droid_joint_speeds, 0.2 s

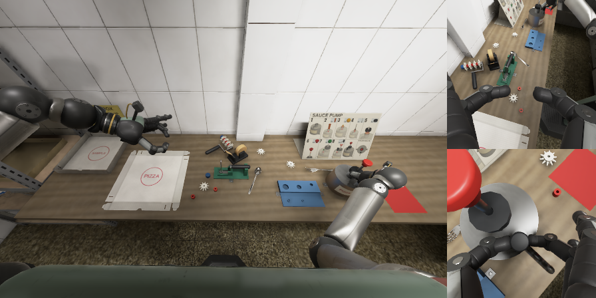R joints 15 8 47 91 14 -72 69, 494 -673 1001, 39 -41 -82, -68 -73 4, 18, tips 0 -21 129, 23 78 145, 0 15 131, -23 78 145. L joints 46 73 -31 120 -63 27 155, 483 192 1288, 18 -79 -59, -98 -22 0, 29, tips 0 25 129, 23 -101 130, 0 -22 131, -23 -103 129. Torso joints 930. Base. Camera 132 2 1653, 65 1 -76, 1 -100 0

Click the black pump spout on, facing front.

[0.01, -0.02, 0.02, -0.06, -0.02, 0.06, -0.01, 0.98, 0.000, 0.061, -0.038, 0.000, 0.009, -0.005, 0.000, -0.081, -0.074, 0.000, 0.006, -0.004, 0.01, -0.01, 0.00, 0.00, -0.01, 0.00, 0.00, 0.76, 0.000, 0.000, 0.000, 0.000, 0.000, 0.000, 0.000, 0.000, 0.000, 0.000, 0.000, 0.000, 0.000, 0.000, 0.000, 0.00]
